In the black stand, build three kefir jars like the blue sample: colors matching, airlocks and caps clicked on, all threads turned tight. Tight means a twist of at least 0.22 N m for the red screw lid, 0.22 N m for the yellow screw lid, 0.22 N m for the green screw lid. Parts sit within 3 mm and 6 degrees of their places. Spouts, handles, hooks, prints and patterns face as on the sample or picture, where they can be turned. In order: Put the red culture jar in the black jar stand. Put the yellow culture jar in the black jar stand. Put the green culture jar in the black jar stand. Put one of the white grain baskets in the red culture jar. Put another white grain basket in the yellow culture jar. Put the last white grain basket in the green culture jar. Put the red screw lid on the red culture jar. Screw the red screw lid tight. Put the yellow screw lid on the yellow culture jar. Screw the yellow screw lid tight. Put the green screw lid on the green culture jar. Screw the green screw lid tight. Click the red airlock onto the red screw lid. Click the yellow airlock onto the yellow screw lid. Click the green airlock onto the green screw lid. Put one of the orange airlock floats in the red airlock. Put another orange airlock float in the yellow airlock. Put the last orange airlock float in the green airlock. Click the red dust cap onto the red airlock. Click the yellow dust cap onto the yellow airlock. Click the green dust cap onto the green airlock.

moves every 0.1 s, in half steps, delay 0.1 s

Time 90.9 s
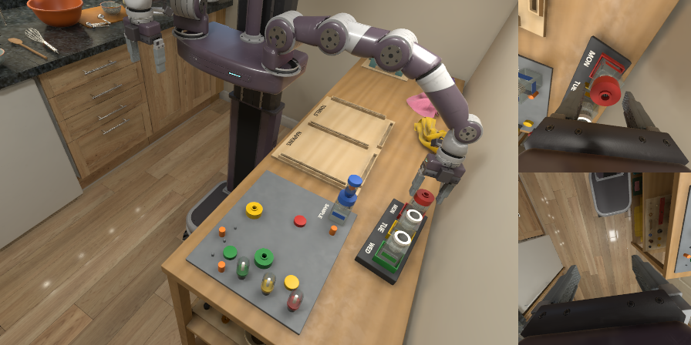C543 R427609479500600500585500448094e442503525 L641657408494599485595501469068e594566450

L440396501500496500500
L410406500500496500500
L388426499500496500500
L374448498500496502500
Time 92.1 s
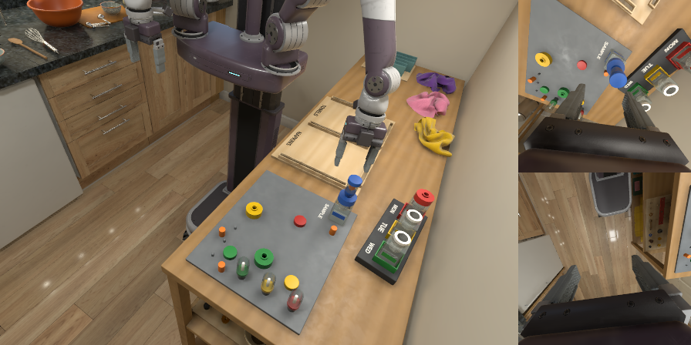C543 R427609479500600500585500448094e442503526 L572632407497599484598499480068e553519450

L370548500500496502500
L372554502500496502500
L378562502500496502500
L384570500500494502500
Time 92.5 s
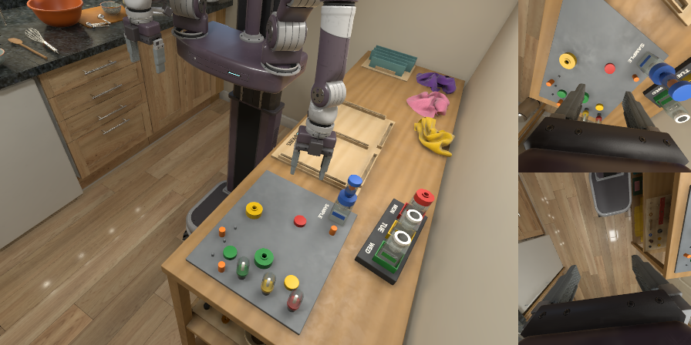C543 R427609479500600500585500448094e442503526 L544643407498599485598499483068e539522442

L392582499
L406590501498496502500
L428592501498496502500
L450586502498496502500
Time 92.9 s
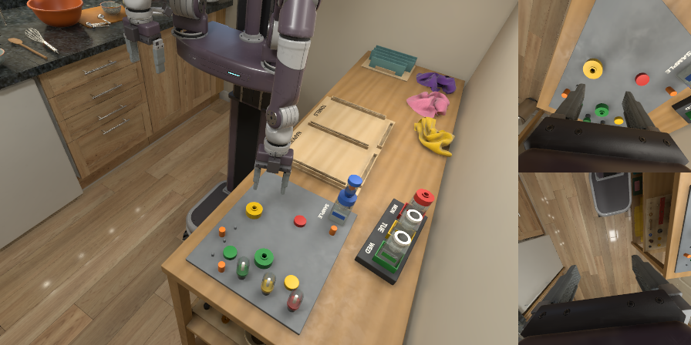C543 R427609478500600500585500448094e442503526 L522661407499599485599499487068e524538435

L474564501
L490540500
L496520500500500502500
L498508502
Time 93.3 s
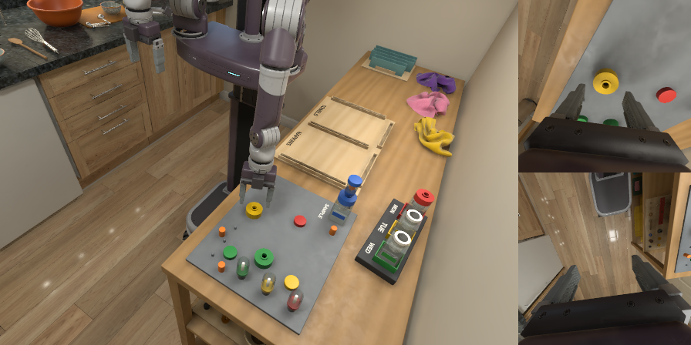C543 R427609478500600500585500448094e442503526 L515676406499599484599500488068e519552434

L500502502
L500500502
hold
hold
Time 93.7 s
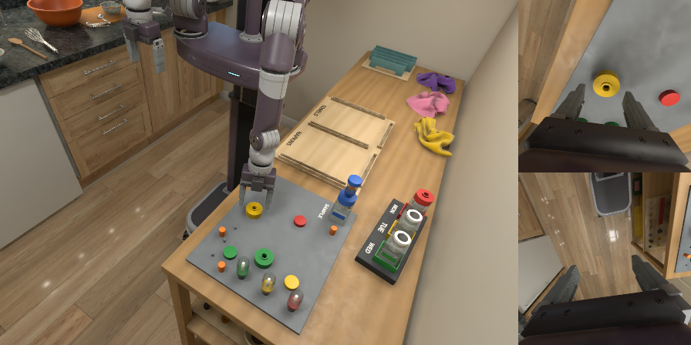C543 R427609478500600500585500448094e442503526 L515678406498599485599500488068e519554434

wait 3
L502498504
hold
hold
L500500502
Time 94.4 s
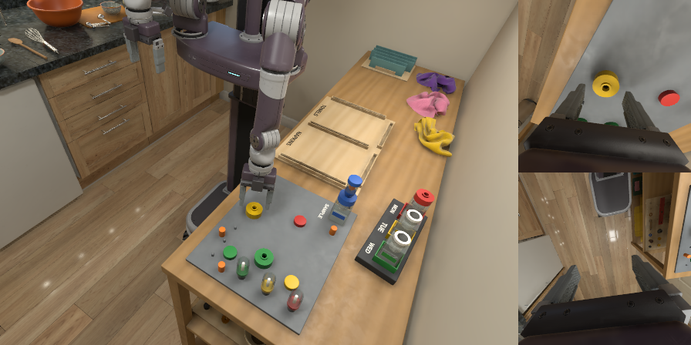C543 R427609479500600500585500448094e442503526 L515678407498599485599500488068e519554435

L502512502
L504526504
L504534504
L502534502
